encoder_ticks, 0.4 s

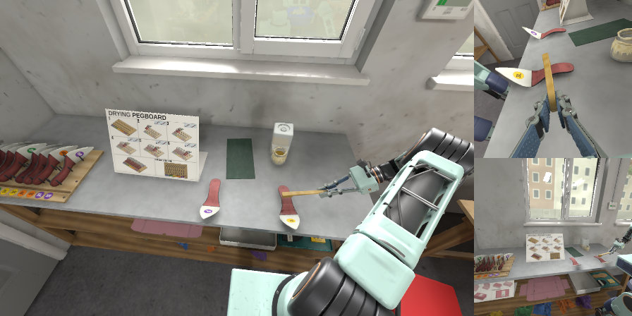R joints 41 74 0 66 33 89 25, 454 -171 67, -12 82 -56, 99 14 0, 13. Torso joints 408. Base. Head 6 49. Camera -2 143 762, 66 7 -75, 10 -99 0
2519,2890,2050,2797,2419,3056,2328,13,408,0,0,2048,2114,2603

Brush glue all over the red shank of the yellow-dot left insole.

2540,2915,2059,2765,2421,3054,2286,9,408,0,0,2048,2112,2602
